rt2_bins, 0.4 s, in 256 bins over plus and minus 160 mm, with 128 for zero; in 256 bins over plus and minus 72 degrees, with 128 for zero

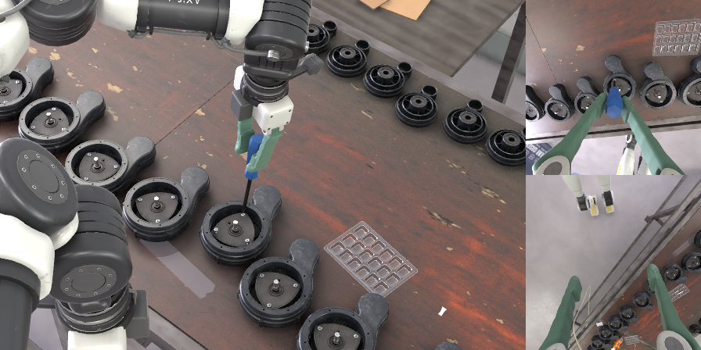R 425 86 406, 0 0 -100, 0 100 0, 124. L 626 565 204, -9 7 -99, 36 -93 -10, 23. Camera 503 -343 1241, 10 64 -77, 99 -12 3

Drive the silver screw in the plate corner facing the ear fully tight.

0 128 128 128 128 128 128 0 128 126 127 132 121 202 255
